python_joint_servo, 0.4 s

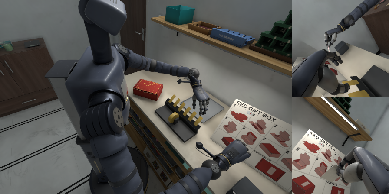R joints 22 39 -33 94 -32 -3 78, 656 -185 195, 73 37 -58, 53 22 82, 0, tips 15 44 122, 17 53 125, 6 45 63, -10 43 56, -22 41 51. L joints 49 37 -52 94 93 -57 -42, 539 58 189, 6 -30 -95, -20 93 -31, 60, tips 15 -10 124, 24 -84 125, 6 -85 125, -10 -40 66, -21 -40 59. Torso joints 781. Base. Camera 176 -498 807, 6 74 -67, 100 -6 2
right.servo_j([0.383, 0.688, -0.580, 1.642, -0.562, -0.049, 1.366])
right.gripper.move(0.000)
right.move_thumb(0.015, 0.044, 0.122)
right.move_index(0.017, 0.053, 0.125)
right.move_middle(0.006, 0.045, 0.063)
right.move_ring(-0.010, 0.043, 0.056)
right.move_little(-0.022, 0.041, 0.051)
left.servo_j([0.861, 0.650, -0.907, 1.639, 1.630, -0.994, -0.742])
left.gripper.move(0.060)
left.move_thumb(0.015, -0.010, 0.124)
left.move_index(0.024, -0.084, 0.125)
left.move_middle(0.006, -0.085, 0.125)
left.move_ring(-0.010, -0.040, 0.066)
left.move_little(-0.021, -0.040, 0.059)
torso.move(0.781)
base.move(0.000, 0.000, 0.000)

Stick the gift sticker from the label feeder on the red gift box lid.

right.servo_j([0.587, 0.771, -0.963, 1.793, -0.803, -0.423, 1.756])
right.move_thumb(0.017, 0.062, 0.114)
right.move_index(0.022, 0.027, 0.111)
right.move_little(-0.021, 0.041, 0.052)
left.move_index(0.023, -0.084, 0.125)
left.move_middle(0.006, -0.084, 0.125)
left.move_little(-0.022, -0.040, 0.060)
